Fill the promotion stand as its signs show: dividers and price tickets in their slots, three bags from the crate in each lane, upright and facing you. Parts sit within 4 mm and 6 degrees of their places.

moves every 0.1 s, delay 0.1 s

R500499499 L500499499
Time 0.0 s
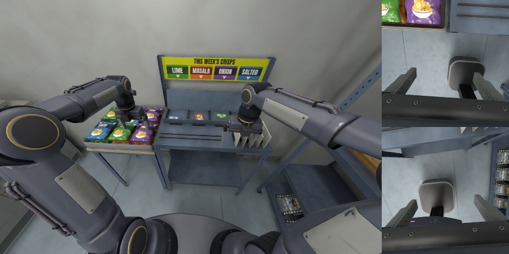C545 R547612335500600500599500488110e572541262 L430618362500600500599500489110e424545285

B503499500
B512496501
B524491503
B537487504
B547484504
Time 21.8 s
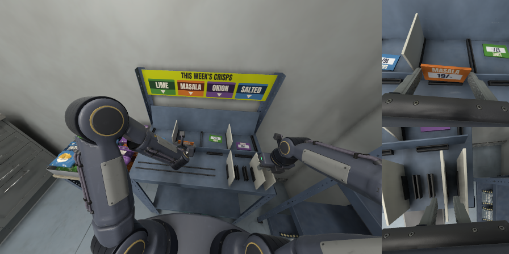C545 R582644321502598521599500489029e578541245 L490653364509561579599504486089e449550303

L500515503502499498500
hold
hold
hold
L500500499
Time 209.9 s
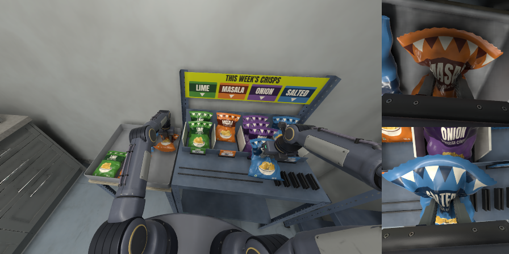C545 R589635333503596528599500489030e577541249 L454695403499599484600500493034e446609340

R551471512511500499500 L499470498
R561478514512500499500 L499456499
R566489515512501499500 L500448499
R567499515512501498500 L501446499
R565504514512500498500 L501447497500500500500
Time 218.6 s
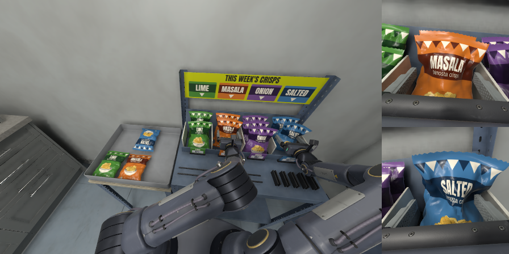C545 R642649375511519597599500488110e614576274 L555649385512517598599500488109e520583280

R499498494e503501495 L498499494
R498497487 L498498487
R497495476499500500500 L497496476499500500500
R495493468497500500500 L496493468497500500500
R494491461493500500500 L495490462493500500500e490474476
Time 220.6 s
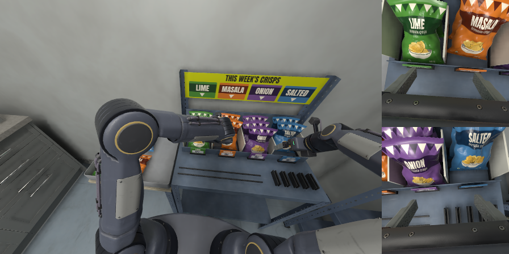C545 R610630337505590543599500488110e578541249 L526637355506589545599500488109e465545292

R433503481488500502500 L433520499489499502500
R435502481489500502500 L435519499490499501500
R436502481489500501500 L435519499490500501500
R445502484491500501500 L434519499490500501500
R458502487493500501500 L433519499489500502500
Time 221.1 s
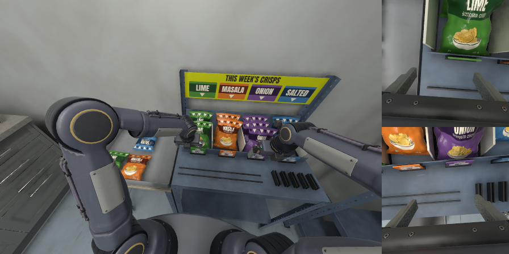C545 R577631328503597524599500489110e577541243 L492647355504596527599500488109e445545294

R477501493496500501500 L435519498489500502500
R491500496498500501500 L435518498490500502500
R499499499 L435518499490500501500
L435518499490500501500
L436519499490500502500
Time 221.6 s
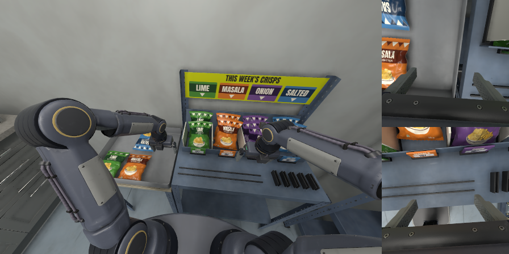C545 R565632325502598517599500489110e577540245 L457657355501600509599500488109e430548296

L434519499490500502500
L434518499490500501500
L436518498490500501500
L441520498490500502500
L450522499492500502500
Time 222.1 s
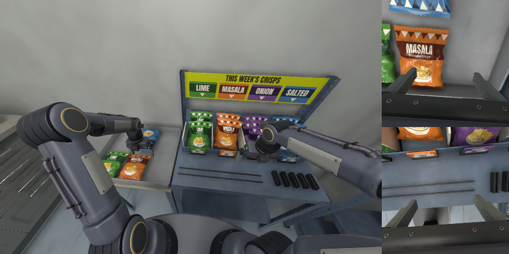C545 R565632325502598517599500488110e577540245 L423667355500599490599499489109e420556303

L465521499495500501500
L481518499497500501500
L492511499
hold
hold
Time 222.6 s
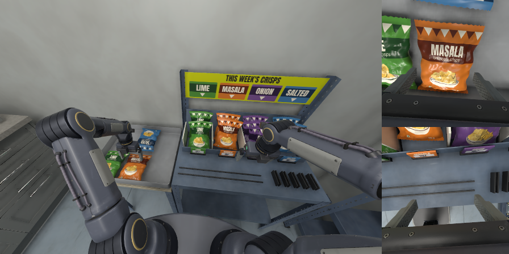C545 R565632325502598517599500489110e577541245 L407677355498598480599500488109e415565310

L501499500
hold
hold
L502499499
R501500499
L502499499
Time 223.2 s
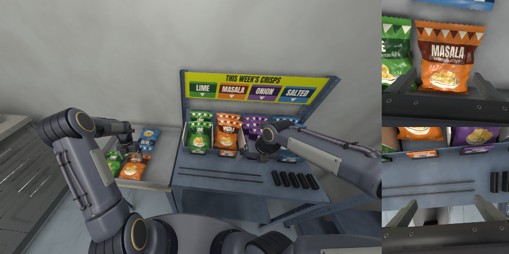C545 R565632325502598517599500489110e577540245 L407677355498598481599500489109e415565311

R501500499
hold
hold
R510498493 L500507499500498500500e495506502
R521496486 L499516500500497500500e494511506
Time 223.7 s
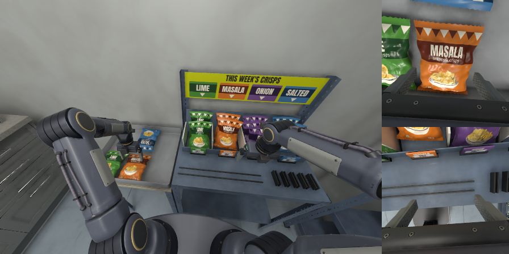C545 R566632325502598517599500489110e577540245 L408677355498598481599500489109e415565311

R532493478 L499525499500497500500e496515512
R537492475 L499529499501497500500
R534493477 L499531499
R526495482 L499528499
R515497490 L500522500500500500500
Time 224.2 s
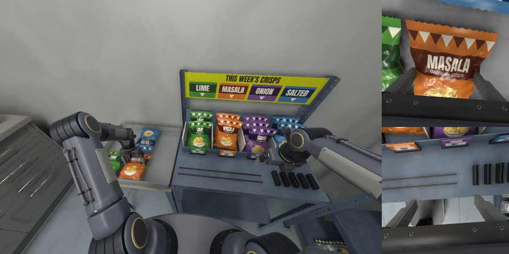C545 R582629314502598517599500489110e579542232 L407692356499598481600500493109e413573316

L501515499500500500490
R500499499 L500509499500500500490
L500505499500500500490
hold
L500503498500500500490
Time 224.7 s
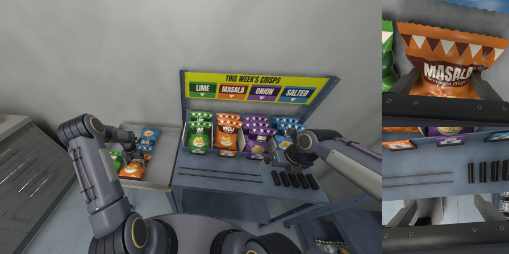C545 R584628313502598517599500488110e579543229 L407696356499598481600500494100e412577319

L500502498500500500490
L500502498500500500490
L500502498500500500490
L500503498500500500490
L500503499500500500490
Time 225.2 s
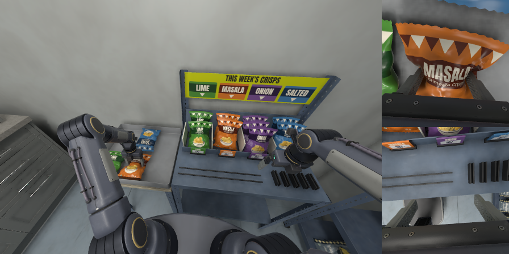C545 R584628313502598517599500489110e579543229 L407696356499598481600500494077e412577319

L500503499500500500490
L500503498500500500490
L500503498500500500490
L500503498500500500490
L500503498500500500490
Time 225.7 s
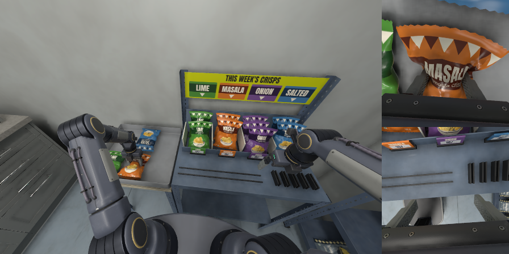C545 R584628313502598517599500488110e579543230 L407696356499598481600500494062e412577320

L500503498500500500490
L500503498500501500490
L500503498500501500490
L501503498500500500490
L501503498500500500490
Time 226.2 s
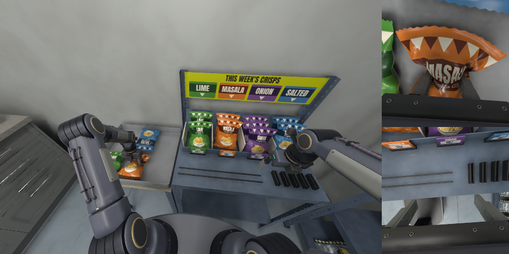C545 R584628313502598517599500488110e579543230 L407696356498598481600500493045e412577320

L500503498500500499490
L500504498500500499490
L500504498500500500490
hold
L500503498
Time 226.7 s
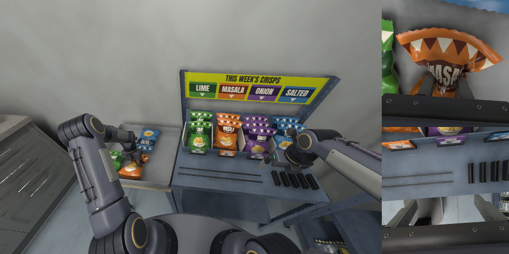C545 R584628313502598517599500488110e579543230 L407696356498598481600500494036e412577319

L500500498
L500495498500500500493
L500484498
L500471499
L500457499
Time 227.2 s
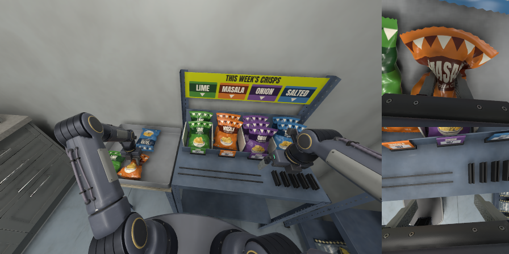C545 R584628313502599517599500488110e579543229 L407692355498598481600500494032e413575318

L501450499
L501447499
L502448499
L507450499501500499500
L516452500503501499500
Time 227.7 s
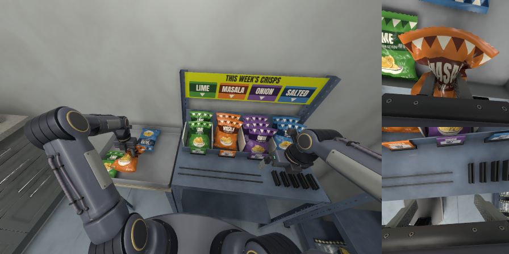C545 R584628313502598517599500489110e579543229 L408666356498598481600500494032e415561307

L531459499505501500500
L545464499507500500500
L556467500509500499500
L559469500510501499500
L561473500510501499500
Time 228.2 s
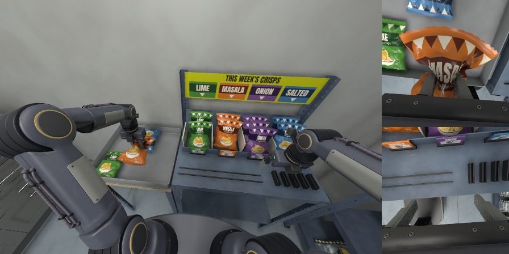C545 R584628313502598517599500488110e579543229 L428646356499600493600500493032e421549293

L563478499510501498500
L565486499510501498500
L567491499511501499500
L567495500511500499500
L566497500510500499500
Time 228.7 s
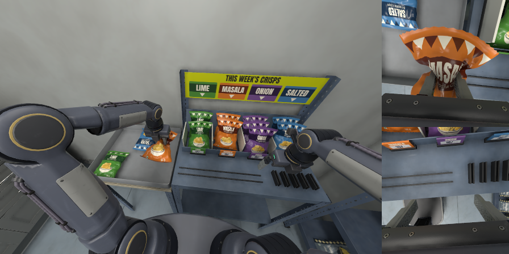C545 R584628313502598517599500488110e579543229 L462638356501599513600500491032e428544287

L566498499510501498500
L567497499510501498500
L568496499511501499500
L566496499511501499500e535503512
L566496499511501499500
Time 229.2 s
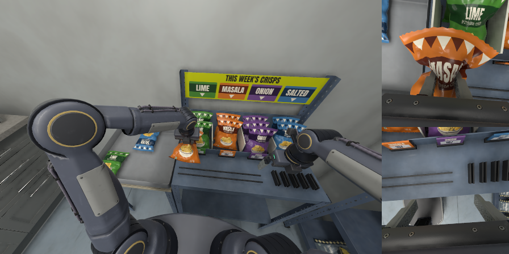C545 R584628313502598517599500488110e579543229 L498637355503595531600500490032e442544292

L566494500510500498500
L568491499511500498500
L565488499511501499500
L563486499511501499500
L561486499510501499500
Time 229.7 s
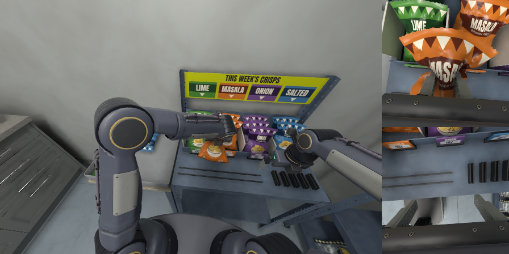C545 R584628313502598517599500488110e579543229 L532632355505588548599500489032e464546294

L551489499508501499500
L537491499506501499500
L519494500504500499500
hold
hold
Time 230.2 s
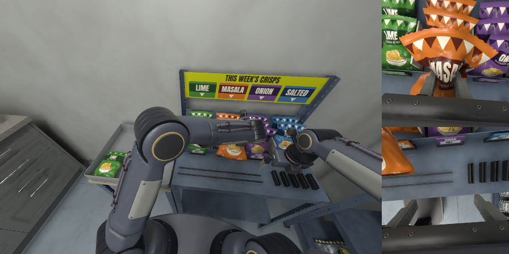C545 R584628313502598517599500488110e579543229 L552628355506582557599500489032e482551292

L498500499
hold
hold
L498499499
R498499499 L497499499
hold
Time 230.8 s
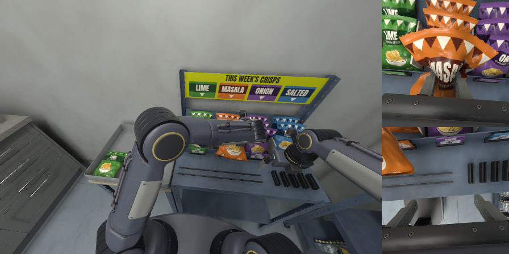C545 R584628313502598517599500488110e579543229 L552628355506582557599500489032e482551292

hold
hold
L499492503506500499500
L500485509513500498500
L501483521521500497500
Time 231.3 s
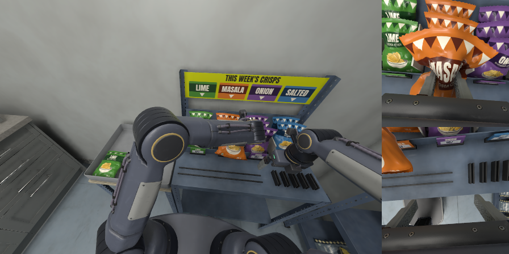C545 R584628313502598517599500489110e579543229 L552627356507579561599500489032e482551291

L503485532527500497500e518502485
R499499500 L503492536529500497500
L503500534529500497500
L502513524525500497500
L501526514520500498500
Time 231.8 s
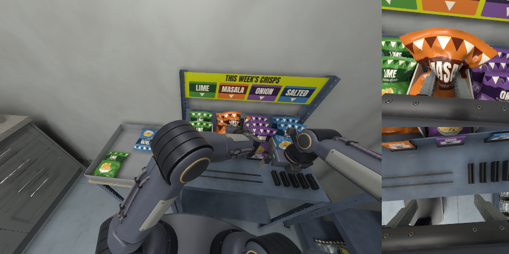C545 R584628313502598517599500488110e579543229 L554623373510542590599500489032e492553284

L500535506512501499500
L499540502506501499500
L498538502502500499500
L499533504
L499526506
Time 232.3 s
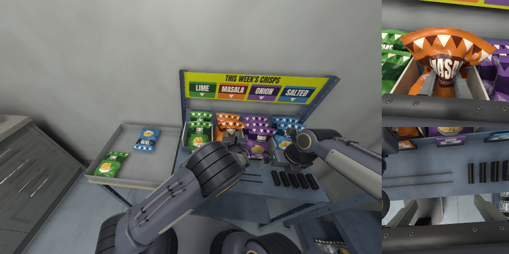C545 R584628313502598517599500489110e579543230 L554642376511528595599500488032e509567282

L500518506
L499513504
L499509500501500500500
L498504494503500500500
L498500488505500500540
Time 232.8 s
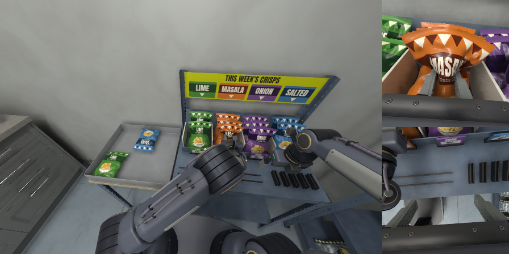C545 R584628313502598517599500489110e579543230 L555650378511527596599500488032e513574286

L497499487506500499540
L497499488505500499540
L498498491503500500540
L499498493501500500540
L499499496500500500540
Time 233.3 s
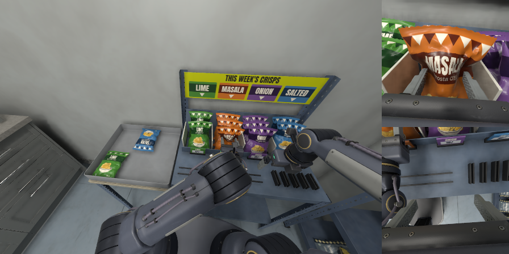C545 R584628313502598517599500488110e579543230 L554650372512519597599500488072e515575281

L499499498500500500538
hold
hold
hold
hold
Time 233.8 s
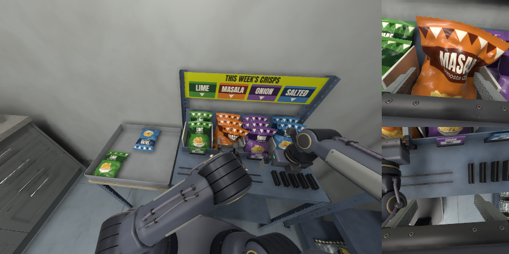C545 R584628313502598517599500489110e579543229 L554650372512519597599500488110e515575281

hold
hold
hold
L499498499
hold
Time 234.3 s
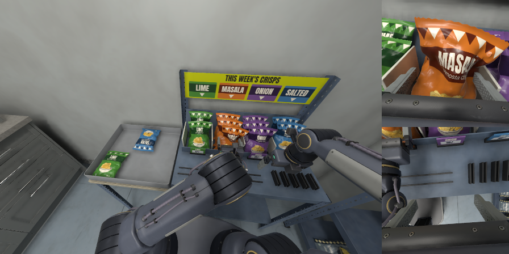C545 R584628313502598517599500488110e579543229 L554650372512519597599500488110e515575281

L499499499
hold
hold
hold
L498498494
L497497486
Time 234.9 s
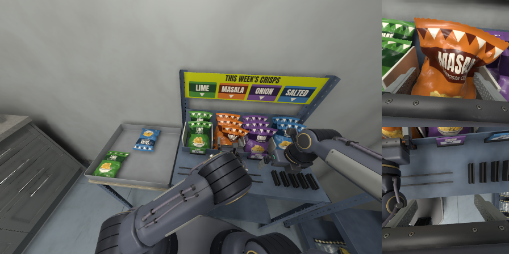C545 R584628313502598517599500488110e579543229 L554649372512519597599500488110e515575281

L497495474499500500500
L496494466497500500500
L495490460492500501500
L494487459486499502500
L494481467479499502500
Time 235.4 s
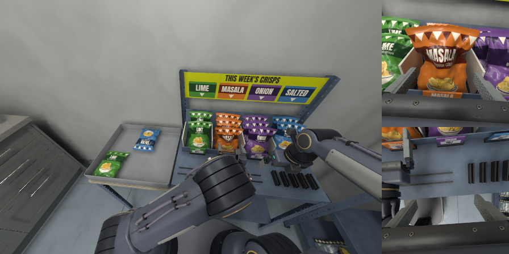C545 R584628313502598517599500489110e579543230 L552646356511527596599500488110e512567274

L495478477474499503500
L497474484471500503500
R497500500500498500500 L497472486470500503500
R488503503500490498500 L491476488471500503500
R476507507500480496500 L481482490472501503500
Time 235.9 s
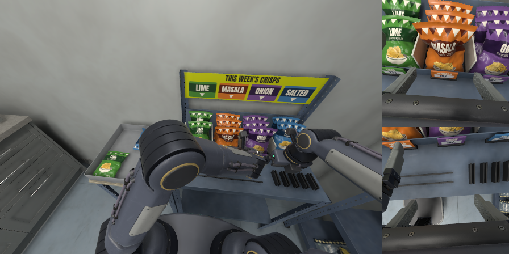C545 R583629313502598517600500491110e579543230 L550634345508569572599501489110e488549280

R462512511499468494500 L464496496476501502500
R452515515499459493500 L449508500481501502500
R446517516499454492500 L437517503484501502500
R444518517500452492500 L432521504485502502500
R444518517500453492500 L431522504485502503500
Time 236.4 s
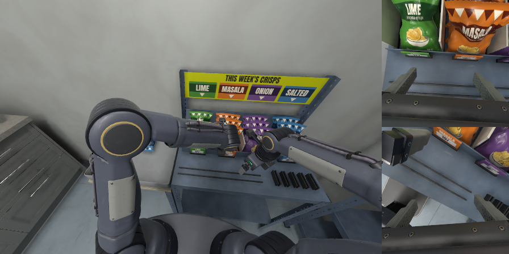C545 R561636321502599517583489555110e577541242 L527636345506590542599500486110e465544290

R445518516500453492500 L431522504485502503500
R444518517500452492500 L430522504485501503500
R445517517500453492500 L431522503486501502500
R444518518500452491500 L430521503486502503500
R445518517499453492500 L431520504486502503500
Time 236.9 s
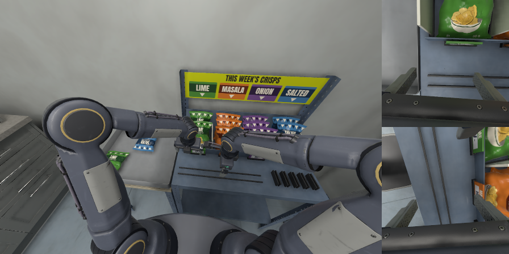C545 R533646330503598518511482598110e568540265 L492648347502598518599501483110e443545295

R445518517499452492500 L431521504485502503500
R446518518500452492500 L432521504485502503500
R446517517500453492500 L434520503486502503500
R446517517500453492500e466522537 L437519502487502502500
R447518517500454492500 L446516502489501502500
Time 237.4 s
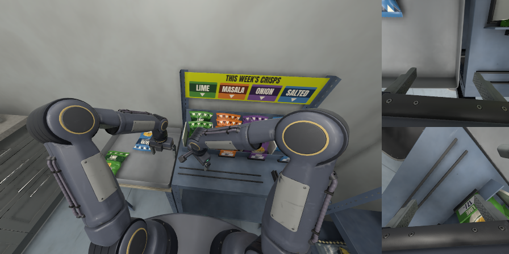C545 R507655339502598518437488577110e553548289 L460658349498600494598500479110e430550300

R451517516500457492500 L462511502492501502500
R459513513500463493500 L480505501
R469509509500472495500 L493501499
R484504504500485498500 L500499498500500501500
R495502501
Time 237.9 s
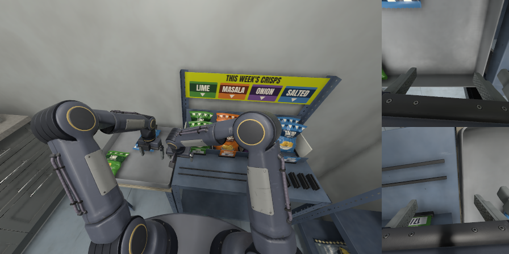C545 R483663347503598518401500513110e538560303 L443663350496598482598500478110e425555304

hold
hold
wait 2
R502499499 L502499500
R503499499
L502499499
